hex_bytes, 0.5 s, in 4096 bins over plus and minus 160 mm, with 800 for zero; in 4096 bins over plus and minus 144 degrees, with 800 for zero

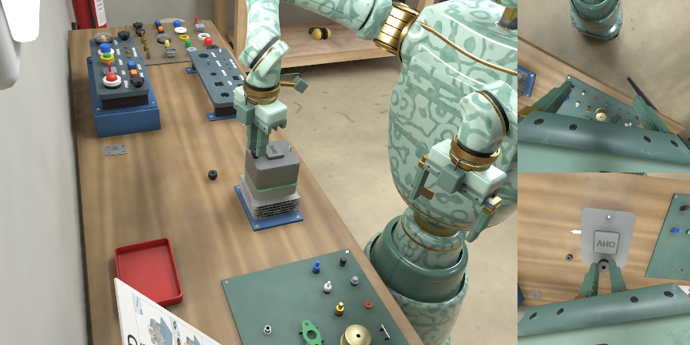R 32 564 745, -1 100 1, 61 1 -79, 19. L 359 542 554, -1 100 1, 59 1 -81, 110. Base. Camera 740, 4 65 76, 100 -6 0

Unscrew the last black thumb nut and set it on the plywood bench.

8008008008008027FDB96800800800800800800000800800800
